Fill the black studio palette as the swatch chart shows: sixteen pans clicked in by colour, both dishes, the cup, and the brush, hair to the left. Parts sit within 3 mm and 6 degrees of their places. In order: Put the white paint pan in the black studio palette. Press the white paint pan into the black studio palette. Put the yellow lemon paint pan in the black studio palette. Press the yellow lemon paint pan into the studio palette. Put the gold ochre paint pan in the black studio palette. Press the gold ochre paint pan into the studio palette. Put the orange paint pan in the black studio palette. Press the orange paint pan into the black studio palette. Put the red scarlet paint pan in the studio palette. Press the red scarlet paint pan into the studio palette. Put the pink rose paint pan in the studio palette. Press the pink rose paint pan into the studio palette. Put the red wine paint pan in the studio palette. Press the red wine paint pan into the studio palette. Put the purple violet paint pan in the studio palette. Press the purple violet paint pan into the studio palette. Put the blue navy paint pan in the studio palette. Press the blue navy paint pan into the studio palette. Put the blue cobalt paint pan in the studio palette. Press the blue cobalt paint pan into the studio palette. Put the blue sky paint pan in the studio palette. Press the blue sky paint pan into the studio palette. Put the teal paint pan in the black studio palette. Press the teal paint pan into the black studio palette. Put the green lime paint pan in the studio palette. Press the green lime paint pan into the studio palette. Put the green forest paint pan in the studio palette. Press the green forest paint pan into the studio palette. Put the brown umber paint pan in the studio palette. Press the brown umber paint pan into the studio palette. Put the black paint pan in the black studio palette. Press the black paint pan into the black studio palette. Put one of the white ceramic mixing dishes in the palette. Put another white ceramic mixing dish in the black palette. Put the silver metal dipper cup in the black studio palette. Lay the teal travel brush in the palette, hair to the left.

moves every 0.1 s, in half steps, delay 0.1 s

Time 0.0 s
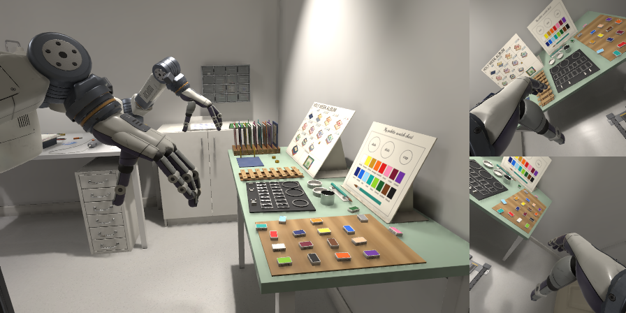C516 R467545350500600500600500509096t515488623i521606624m504606625r487607622l472604602e397521282 L470541485500600500400500491096t515512623i521394624m504394625r487393622l472396602e391532533

hold
Rm500498500
Ri498500500m500481499r500489501l500498501
Ri496500500m500456485r500458494l502476507
Ri495500500m502444462r502436467l506446496
Rm502458456r503448447l507438468
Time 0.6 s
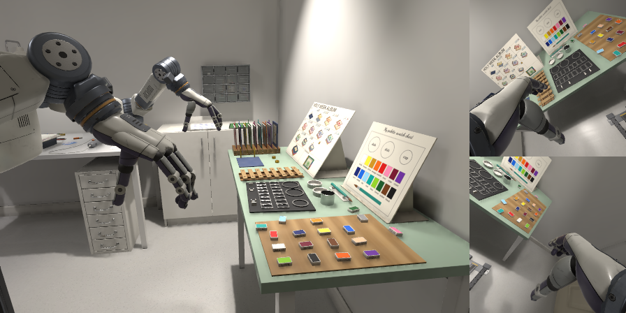C516 R467545350500600500600500508087t515488623i518605624m504574618r487579621l473590608e397521282 L470541485500600500400500491096t515512623i521394624m504394625r487393622l472396602e391532533

Ri498500500m502481468r502475456l504461454
Rl502488462
Rm500499493
Rm500500495r500501495l501500494
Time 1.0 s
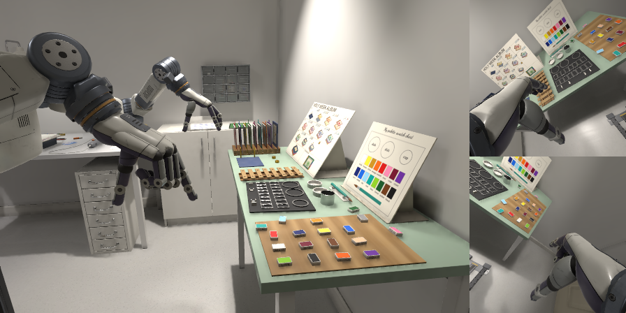C516 R467545350500600500600500508072t515488623i516605624m506544579r490539571l478539563e397521282 L470541485500600500400500491096t515512623i521394624m504394625r487393622l472396602e391532533

R500496500r500500498l500500498 L500496500
R500484500r500500498e500484500 L500484500e500484500
R500470500r500500498e500468500 L500468500e500468500
R500456500r500500498e500458500 L500456500e500458500
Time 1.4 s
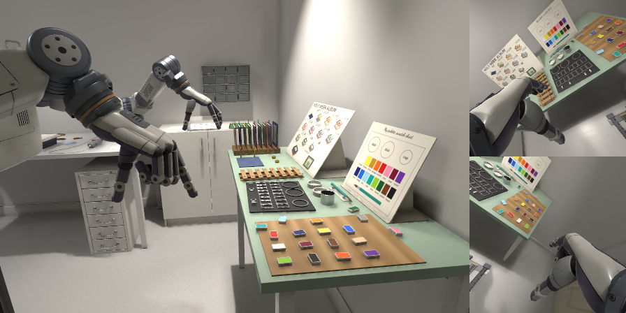C516 R467542350500600500600500509072t515488623i516605624m506544574r490539568l479539560e397520282 L470539485500600500400500491096t515512623i521394624m504394625r487393622l472396602e391531533

R500446500r500501499e504454501 L500446500e504452498
R500448500r500501499e501454501 L500450500e503454500
R500454500e500456500 L500454500e500456500
R500456500e500456500 L500458500e500456500
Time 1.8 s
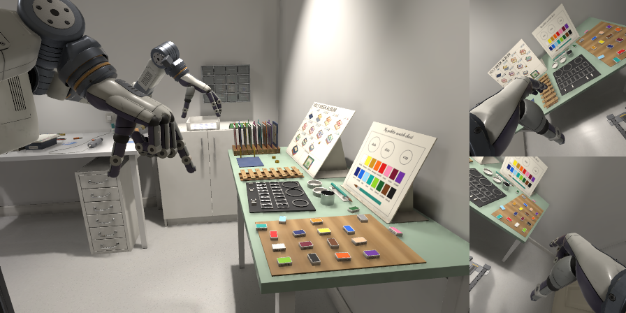C516 R467532350500600500600500509072t515488623i516605624m506544574r490540566l478539560e397511282 L470528485500600500400500491096t515512623i521394624m504394625r487393622l472396602e391521532

R500458500e500456500 L500458500e500458500
R500460500e500458500 L500460500e500458500
R500458500e500458500 L500458500e500458500
R500458500e500458500 L500458500e500458500
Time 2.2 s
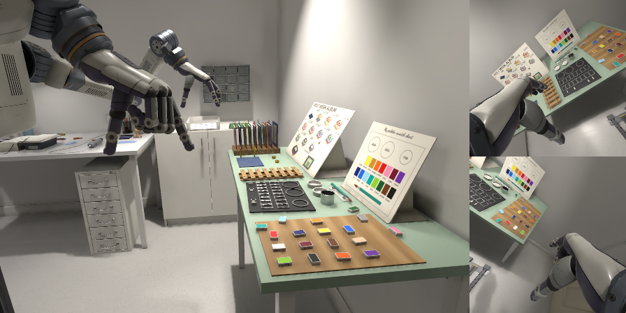C516 R467523350500600500600500509072t515488623i516605624m506544574r490540566l478539560e397502282 L470519485500600500400500491096t515512623i521394624m504394625r487393622l472396602e391512532

R500464500e499460499 L500464500e497462500
R500476500e496466499 L500476500e494468500
hold
R500498500
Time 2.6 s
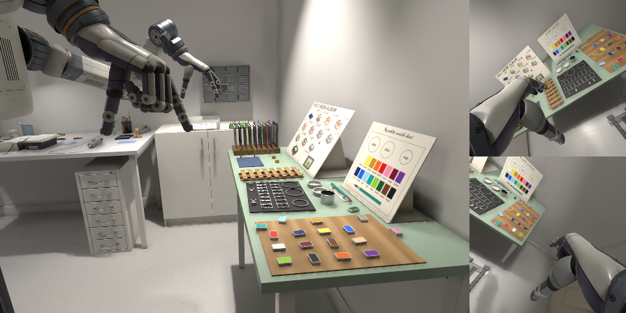C516 R467516350500600500600500508072t515488623i516605624m506544574r490540566l478539560e397493282 L470513485500600500400500491096t515512623i521394624m504394625r487393622l472396602e391504532

hold
L500498500
hold
hold
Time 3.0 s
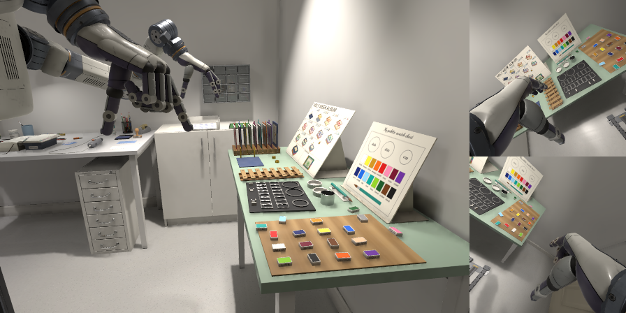C516 R467516350500600500600500508072t515488623i516605624m506544574r490540566l478539560e397493282 L470513485500600500400500491096t515512623i521394624m504394625r487393622l472396602e391503533

R497500503501500501500
R495504509507500504500
R491510519513500507500
R487512526520502511500
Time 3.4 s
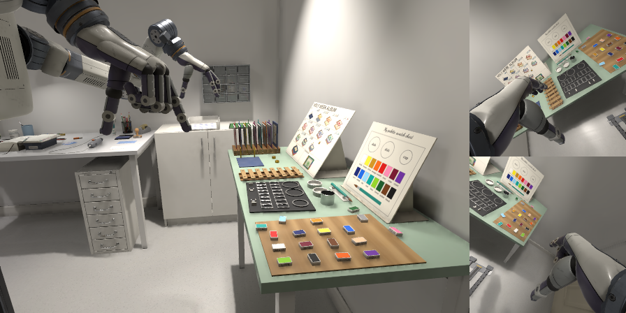C516 R466517351498600503600502509072t515488623i516605624m506544574r490540566l478539560e397493282 L469513485500600500400500491096t515512623i521394624m504394625r487393622l472396602e391503533

R480514536527502515500
R475516545535504519500
R469514554541506524500
R465508558548508531500
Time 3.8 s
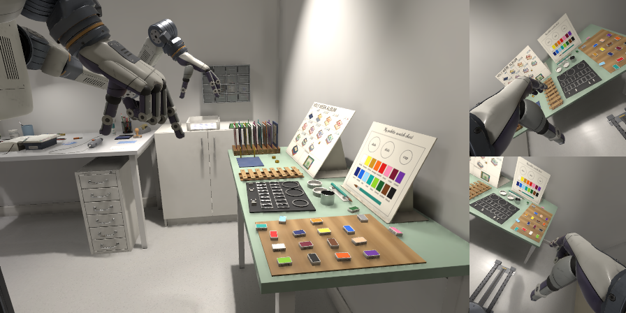C516 R461520360487596524599511508072t515488623i516605624m506544574r490540566l478539560e396495282 L469513485500600500400500491096t515512623i521394624m504394625r487393622l472396602e391503533

R461502562554510536500
R459494565558514540500
R459482565563518544500
R463470561564520551500
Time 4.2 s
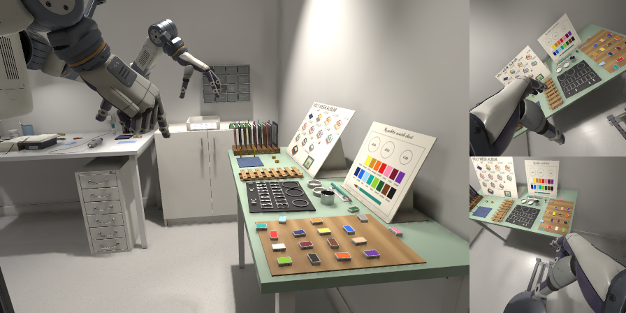C516 R452519375468573561593535508072t515488623i516605624m506544574r490540566l478539560e393499282 L470513485500600500400500491096t515512623i521394624m504394625r487393622l472396602e391503533

R468458555569524558500
R478446548572528567500
R490438534574530574500
R504430523575532581500
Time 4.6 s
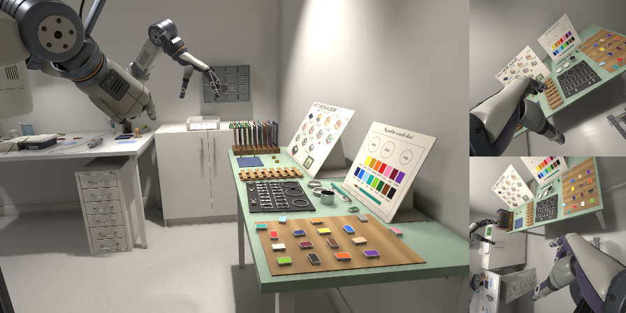C516 R446507387462517591573566518072t515488623i516605624m506544574r490540566l478539560e389504282 L469513485500600500400500491096t515512623i521394624m504394625r487393622l472396602e391503533

R520428508575536586500
R538430494577538596500e474514495
R555440482579540609500e477504492
R568458471578540619500e480500492
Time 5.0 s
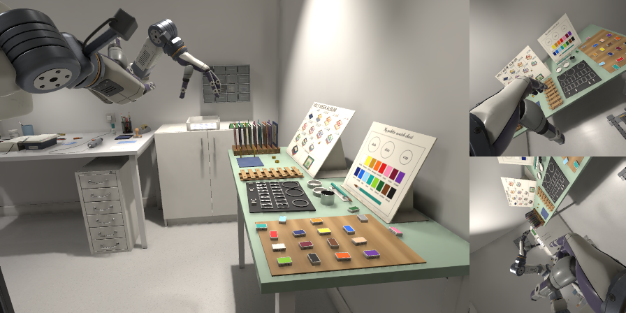C516 R453489388500450587529583547072t515488623i516605624m506544574r490540566l478539560e384509281 L469513485500600500400500491096t515512623i521394624m504394625r487393622l472396602e391503533

R574484462577540623500e483498492
R573514453577538626500e486496492
R567546448575538625500
R556574446574538623500
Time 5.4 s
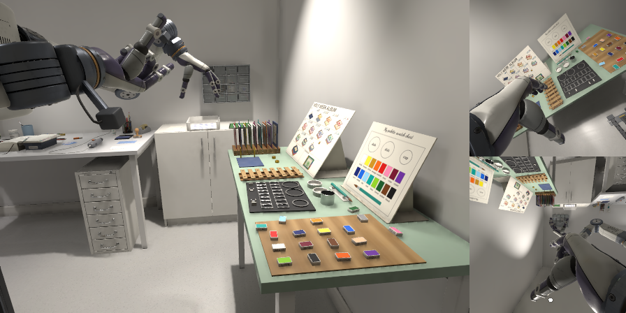C516 R471488378573447543484549586072t515488623i516605624m506544574r490540566l478539560e381508280 L469513485500600500400500491096t515512623i521394624m504394625r487393622l472396602e391504533

R538594450571538620500
R518610454568540618500
R498618458562542612500e488494495
R479624464556544607500e490492493
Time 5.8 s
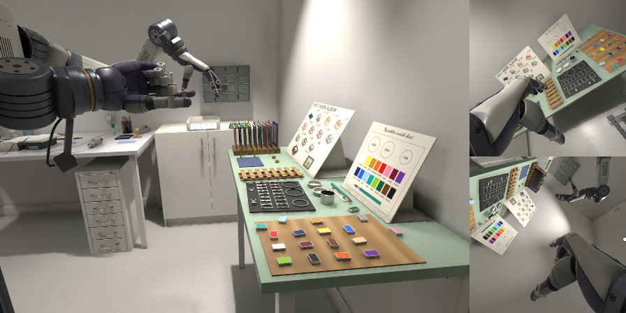C516 R479511366599515505496487599072t515488623i516605624m506544574r490540566l478539560e378507278 L469513485500600500400500491096t515512623i521394624m504394625r487393622l472396602e391504533

R461620469550544599500e491490495
R448612474544546590500e491492495
R438600478537544584500
R431586483530542577500
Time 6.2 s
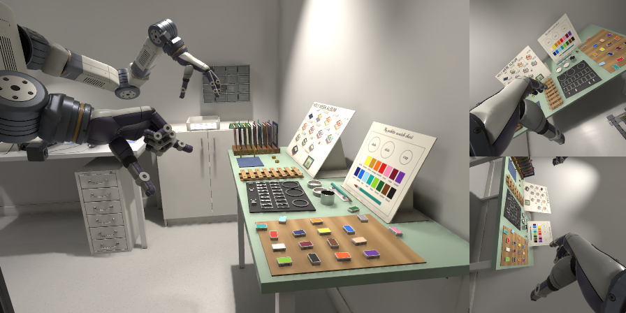C516 R469538359565576494545467583072t515488623i516605624m506544574r490540566l478539560e376505277 L469513485500600500400500491096t515512623i521394624m504394625r487393622l472396602e391503533

R430572487524538568500
R433560490518534560500e498492496
R440548491513530550500
R449536493509526541500
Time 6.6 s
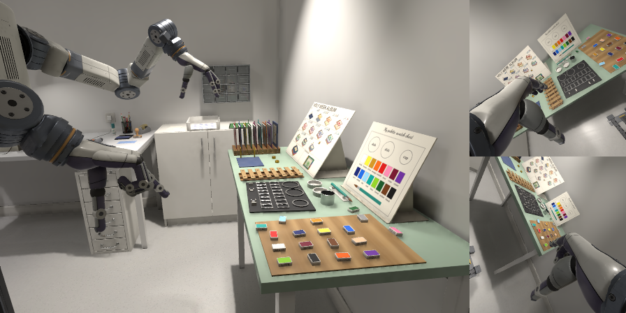C516 R453554356522598497577485562072t515488623i516605624m506544574r490540566l478539560e374504276 L469513485500600500400500491096t515512623i521394624m504394625r487393622l472396602e391503533

R457526496505520532500
R470516497504512523500
R486510498502506513500
R496504499
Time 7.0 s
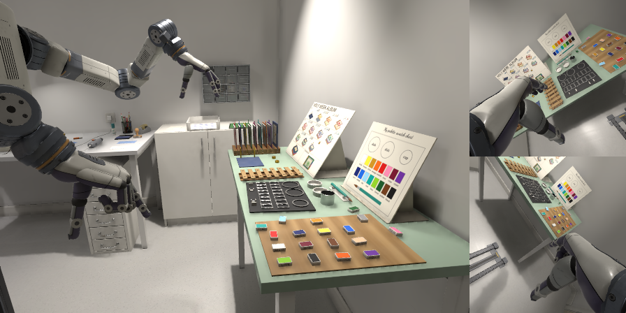C516 R444559356501600500586499551072t515488623i516605624m506544574r490540566l478539560e374504276 L469513485500600500400500491096t515512623i521394624m504394625r487393622l472396602e391503533

hold
hold
R500500500 B502500501
B509500504
B519500507
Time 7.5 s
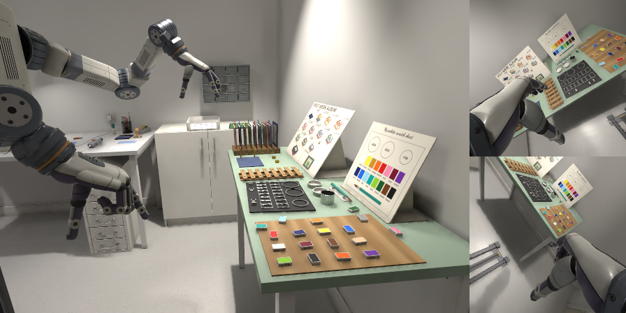C516 R444559356500600500586500551072t515488623i516605624m506544574r490540566l478539560e374504276 L469513485500600500400500491096t515512623i521394624m504394625r487393622l472396602e391503533

B530500511
B539500515
B548499519
B555498521
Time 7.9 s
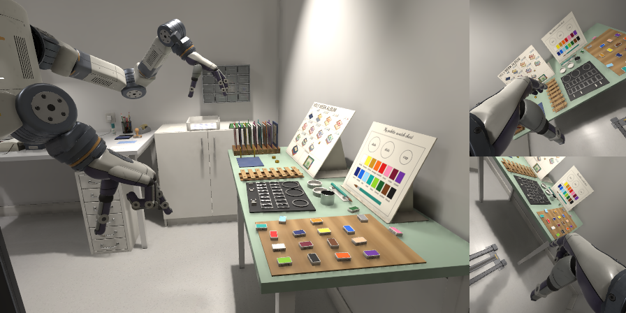C516 R456559360500600500584500554072t515488623i516605624m506544574r490540566l478539560e390504278 L478512490500600500401500488096t515512623i521394624m504394625r487393622l472396602e398503535

B561497523
B565496525
B568495527
B569494527
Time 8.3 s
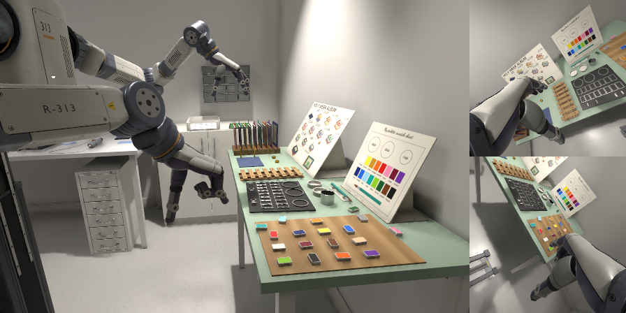C516 R485559370500600500580500559072t515488623i516605624m506544574r490540566l478539560e424504284 L498513501500600500402500482096t515512623i521394624m504394625r487393622l472396602e415503541

B569492527
B566490526
B562490524
B558490522
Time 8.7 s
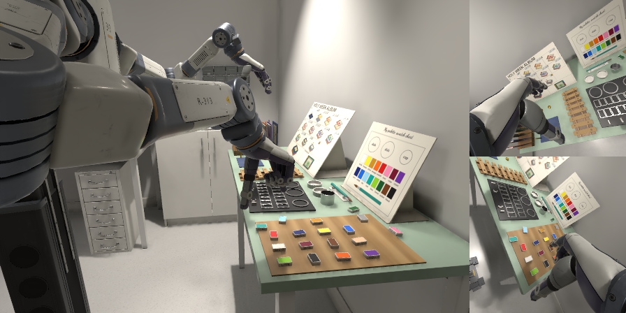C516 R518559382500600500575500566072t515488623i516605624m506544574r490540566l478539560e463504291 L520513514500600500403500474096t515512623i521394624m504394625r487393622l472396602e434503546

B551490520
B543491518
B535492514
B525494510
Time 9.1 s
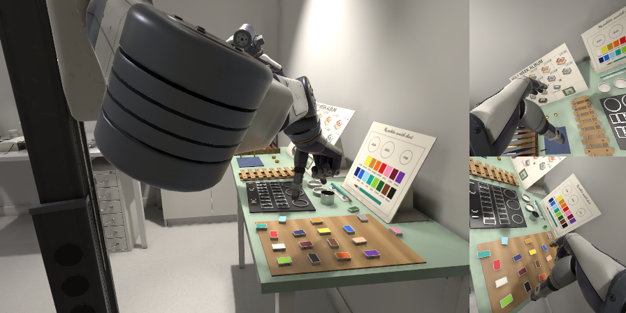C516 R542560391500600500571500570072t515488623i516605624m506544574r490540566l478539560e493504297 L537513523500600500405500468096t515512623i521394624m504394625r487393622l472396602e448503551

B515496506
hold
hold
R494500500t500501500i500499500 B500500500
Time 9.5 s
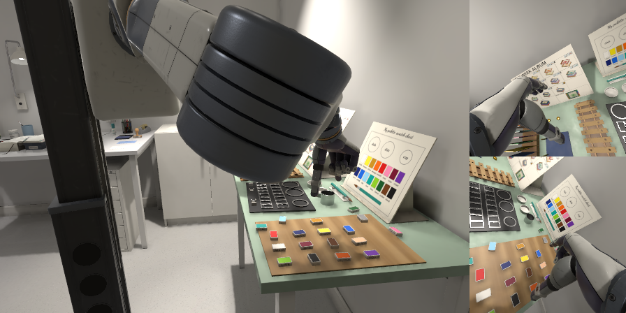C516 R550560394500600500570500572072t515488623i516605624m506544574r490540566l478539560e503504299 L542513526500600500406500466096t515512623i521394624m504394625r487393622l472396602e453503552

R487508499500508500500t500512501i499489501
R479522497500518500500t500511501
R466534493500526500500t500515501i500485501
R454538493500532500500t500513500i500486500
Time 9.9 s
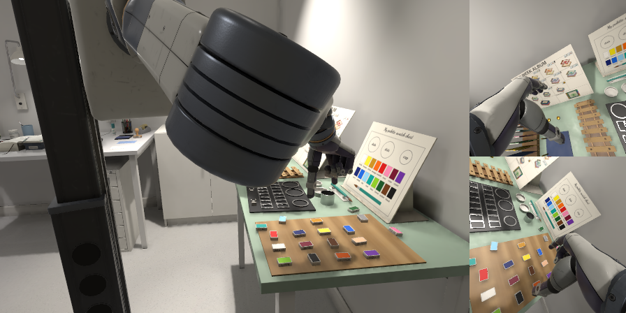C516 R547561394500600500574500567058t515497624i515596625m506544574r490540566l478539560e502505299 L541513526500600500406500466096t515512623i521394624m504394625r487393622l472396602e453503552

R450540492500534500500t500513500i500487500
R450540492500534500500t500513500i500488500
R452542493500536500500t500506500i500495500
R452544493500536500500t501518498i502482498m500500498r500500498l501500498
